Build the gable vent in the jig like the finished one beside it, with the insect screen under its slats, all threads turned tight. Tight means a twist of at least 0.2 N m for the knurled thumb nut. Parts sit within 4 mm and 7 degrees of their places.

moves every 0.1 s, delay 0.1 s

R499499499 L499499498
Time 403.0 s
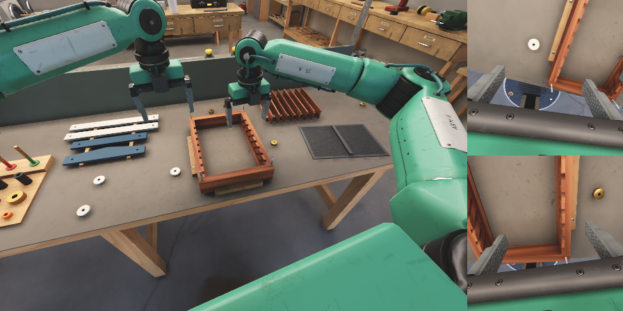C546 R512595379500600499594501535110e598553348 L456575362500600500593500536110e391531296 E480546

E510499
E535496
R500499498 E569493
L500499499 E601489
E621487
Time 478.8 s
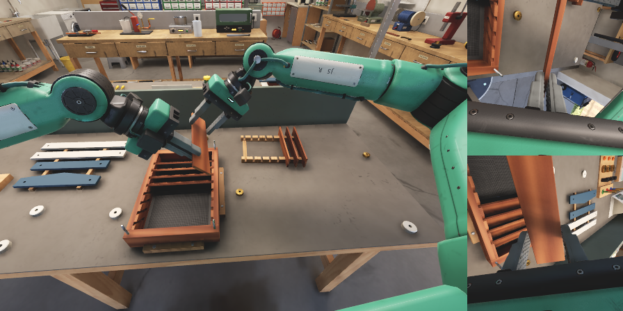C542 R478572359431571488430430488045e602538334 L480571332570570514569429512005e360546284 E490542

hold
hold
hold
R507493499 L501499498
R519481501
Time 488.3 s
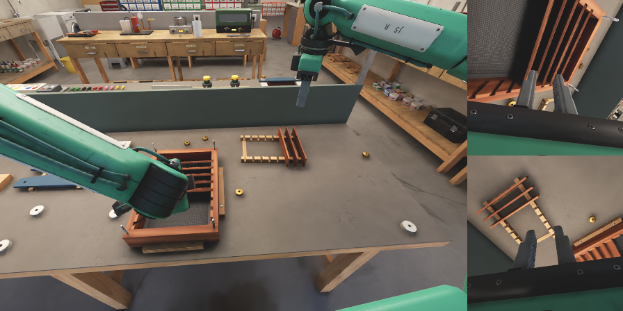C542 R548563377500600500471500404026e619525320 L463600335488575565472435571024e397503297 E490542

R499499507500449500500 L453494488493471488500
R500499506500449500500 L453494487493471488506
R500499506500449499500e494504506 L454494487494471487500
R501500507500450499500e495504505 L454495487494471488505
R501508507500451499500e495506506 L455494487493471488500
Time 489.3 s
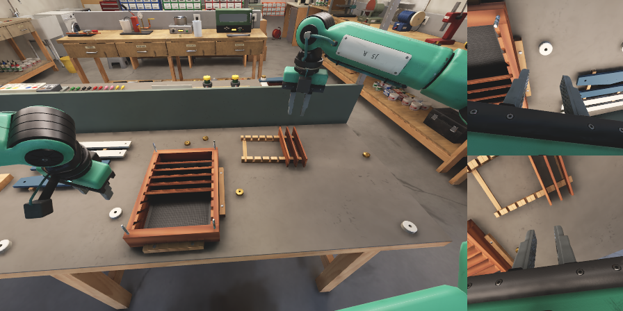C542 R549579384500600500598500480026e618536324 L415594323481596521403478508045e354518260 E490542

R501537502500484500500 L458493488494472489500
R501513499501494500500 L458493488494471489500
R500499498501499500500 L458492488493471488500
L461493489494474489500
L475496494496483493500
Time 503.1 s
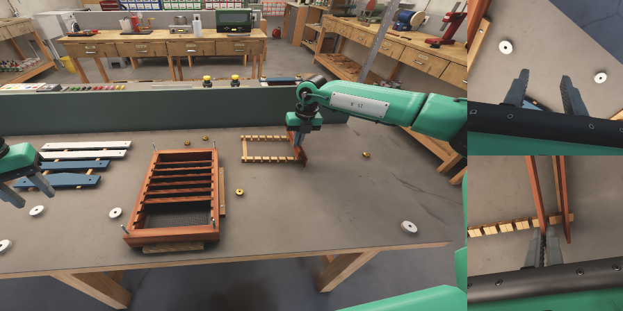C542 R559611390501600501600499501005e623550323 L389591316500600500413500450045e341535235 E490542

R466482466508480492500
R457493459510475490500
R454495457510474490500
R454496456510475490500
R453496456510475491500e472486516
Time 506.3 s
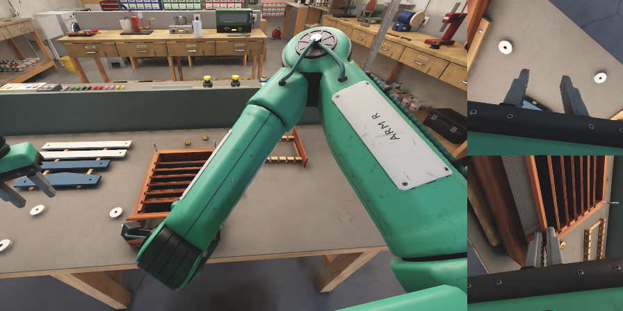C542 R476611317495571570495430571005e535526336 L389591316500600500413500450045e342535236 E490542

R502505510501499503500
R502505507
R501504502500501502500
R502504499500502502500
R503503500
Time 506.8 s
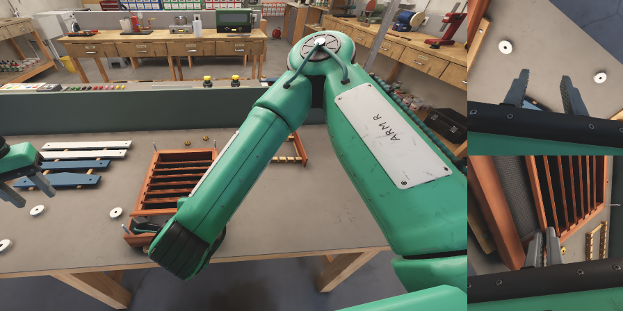C542 R477613321492571570498429571005e538527337 L389591316500600500413500450045e342535236 E490542

R503503502
R503503502500499498500
R502503501500497495500
R501502501
R501503503500501498500
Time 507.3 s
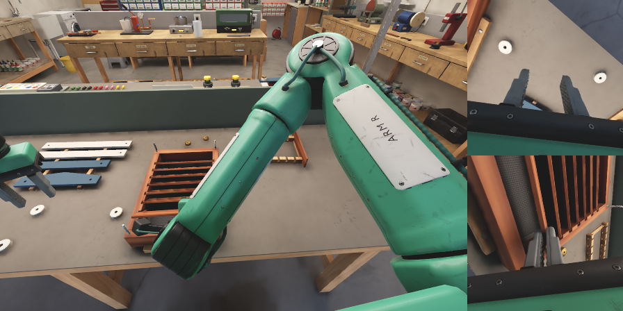C542 R477615322493571570494429571005e538528338 L389591316500600500413500450045e342535236 E490542

R501505505
R500507507
R500508509500501500500
R500509510
R500510511
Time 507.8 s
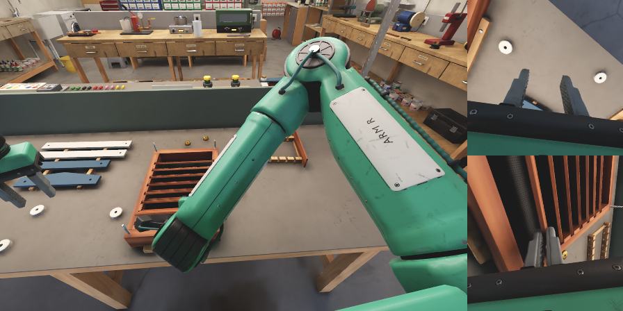C542 R476619326495571570495430571005e538530338 L389591316500600500413500450045e342535236 E490542

R501510510
R501506506
hold
hold
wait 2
R501499499500500500510
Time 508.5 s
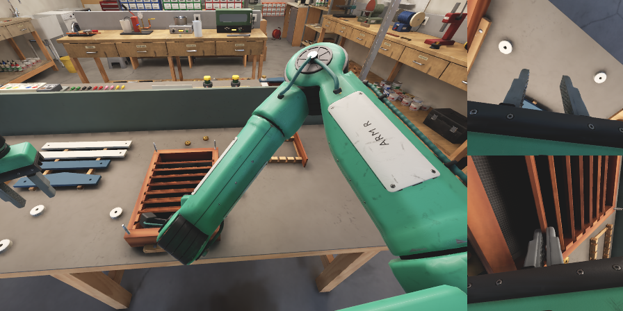C542 R476622329495571570495430571005e539532339 L389591316500600500413500450045e342535236 E490542

R501499499500500500508
hold
hold
R501497497
R502483488
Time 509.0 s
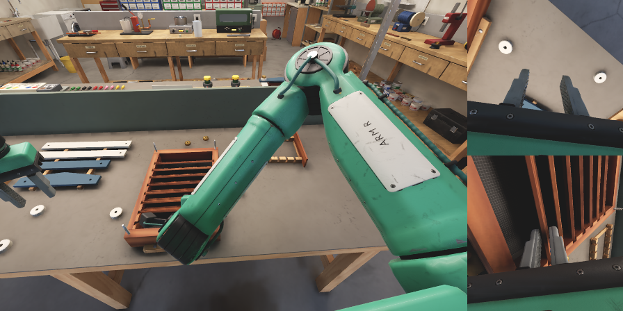C542 R476622329495571570495430571013e539532339 L389591316500600500413500450045e342535236 E490542

R503467479500501500500e500483495
R508455481500502500500e510476495
R515453493499505501503
R530464512495513505500
R543480526491521509500
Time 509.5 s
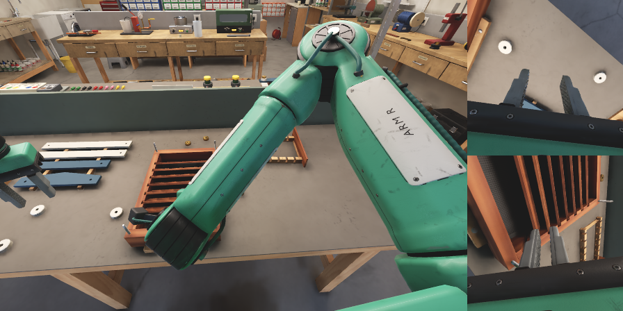C542 R479606323497572570497430572016e544522337 L389591316500600500413500450045e342535236 E490542

R552490536489525510500
R555494538489526510505
R555494538490527510500
R555494537490527510500
R555494537490526510500
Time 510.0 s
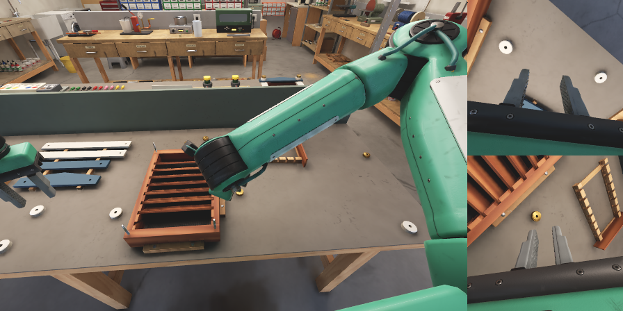C542 R504600340510584554540447575021e581524337 L389591316500600500413500450045e341535235 E490542

R555494537489526510504
R554494537489526510500
R553493537490526510500
R553493537490526510500e539511478
R552493537490526510500
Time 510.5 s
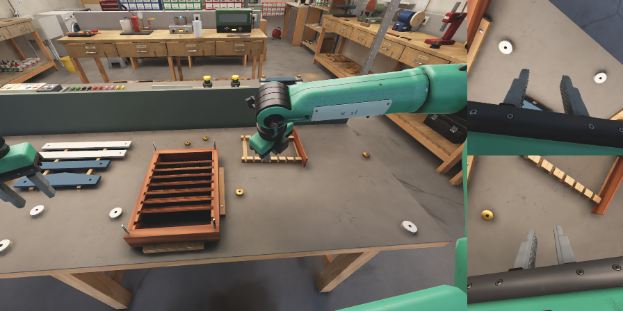C542 R531597360514594530579471554025e614532326 L389591316500600500413500450045e341535235 E490542

R551493537490526510500
R552493537490526510500
R551493537490526510500
R547493534490524509500e507505495
R530495521494516505500
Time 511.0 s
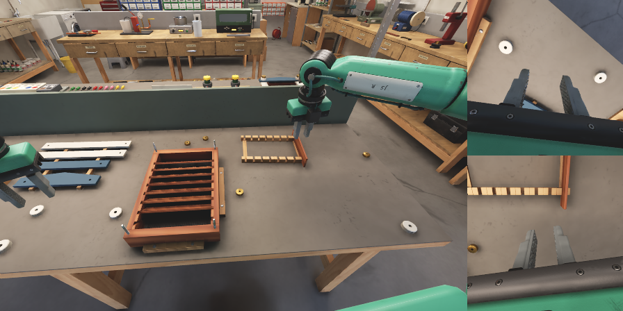C542 R558593380504600506599495513025e627537318 L389591316500600500413500450045e341535235 E490542

R511497507
hold
hold
hold
hold
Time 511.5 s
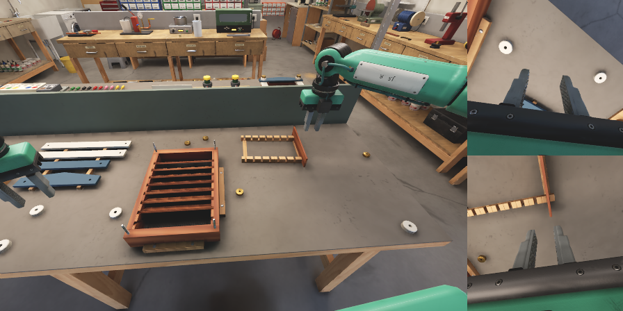C542 R565592386500600500600500499025e628537317 L389591316500600500413500450045e341535235 E490542

hold
R499499499
hold
hold
hold
R503521505
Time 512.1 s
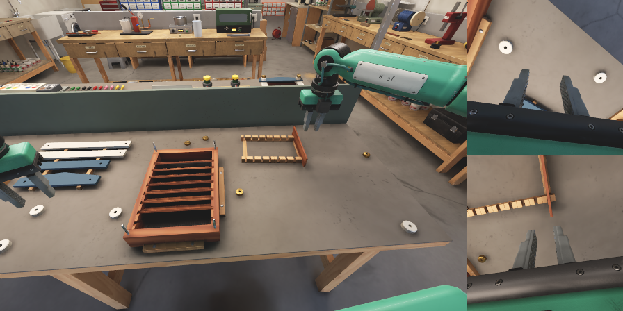C542 R565592386500600500600500500025e628537317 L389591316500600500413500450045e341535235 E490542

R506542511
R508552513
R507547511500500501500
R505541506e496514506
R502535502
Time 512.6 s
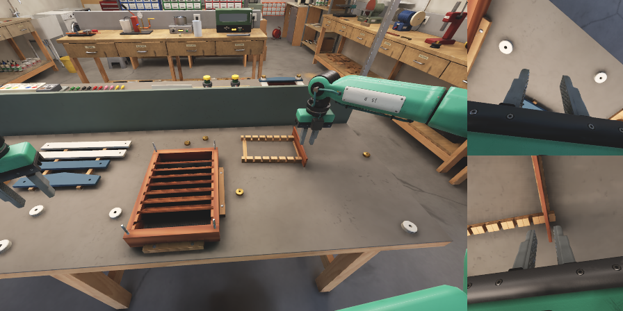C542 R568613391500600499600500499025e627545319 L389591316500600500413500450045e341535235 E490542

R500525500
R500516499
R500507499
hold
hold
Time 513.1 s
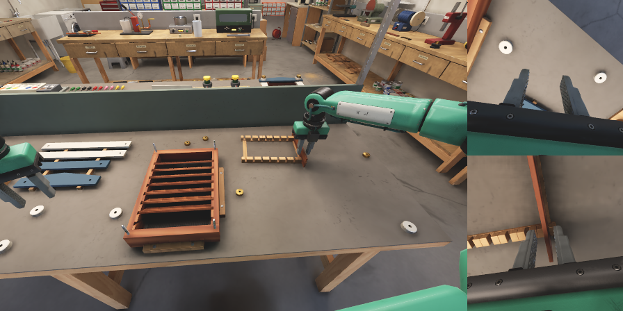C542 R568624391500600500600500499025e626550321 L389591316500600500413500450045e341535235 E490542

hold
hold
R501499499500500500475
hold
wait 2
R500496499
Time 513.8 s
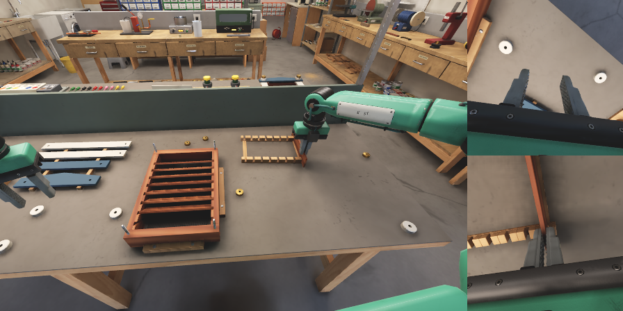C542 R568624391500600500600500499005e626550321 L389591316500600500413500450045e341535235 E490542

R500485499
R499471498
R496458495501499500500
R490453489501497499500
R478464479504490496500e497481499
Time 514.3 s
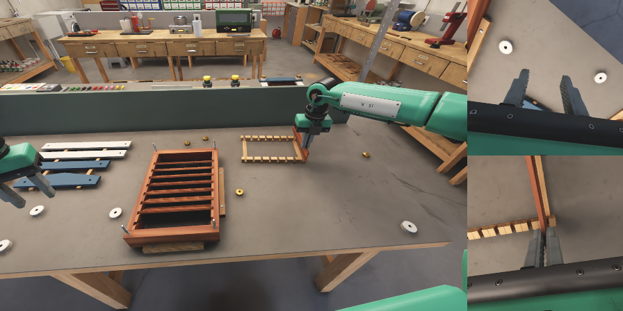C542 R567613391499600500600501500005e627546320 L389591316500600500413500450045e341535235 E490542

R467480470507482492500
R459490463509478491500
R456492460509477491500
R454493459509476491500
R454493459509477491500e477485514
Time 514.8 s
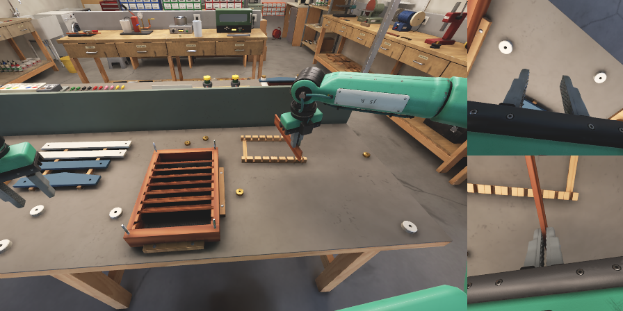C542 R550602375510598514595486529005e624538320 L389591316500600500413500450045e341535235 E490542

R453493459509477492500e471483516
R453492459509477492500e465482518
R453492459509477491500
R453492459509477491500
R453493459509477491500
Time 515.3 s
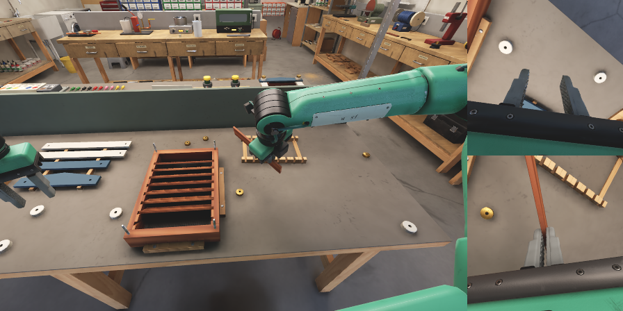C542 R526599354515592536571465561005e608529329 L389591316500600500413500450045e341535235 E490542

R452493458509477492500
R452492458509477492500e434478511
R452492458509477491500e429478507
R452492458509477491500
R452492458509477492500
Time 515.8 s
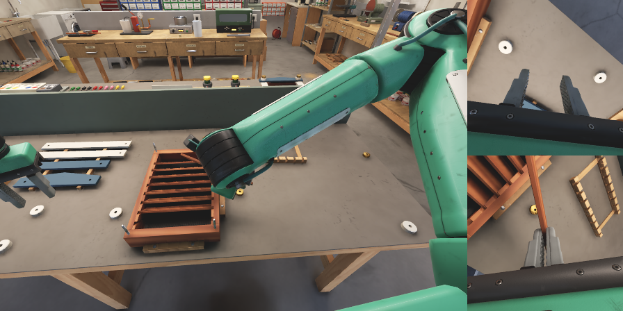C542 R501595333510582556534444576005e576518336 L389591316500600500413500450045e342535235 E490542

R455494460509477492500
R459498464509479492500
R470507475506485494500
R482517487503492497500
R493525499
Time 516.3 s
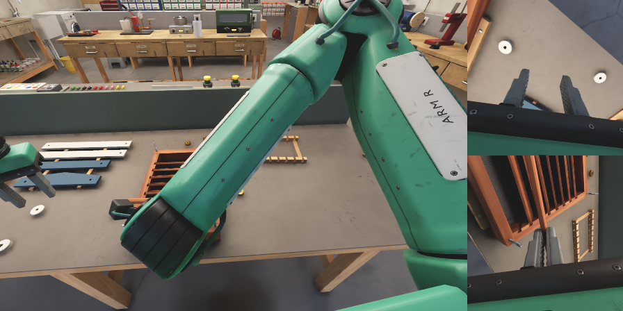C542 R479594315497572570497430572005e542513332 L389591316500600500413500450045e342535236 E490542

R499527504
R502519503
hold
hold
R501499499
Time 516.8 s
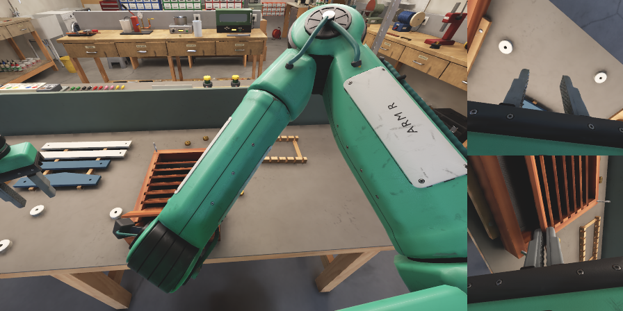C542 R477604315496571570495430571005e535518333 L389591316500600500413500450045e342535235 E490542

hold
hold
R502499500
hold
hold
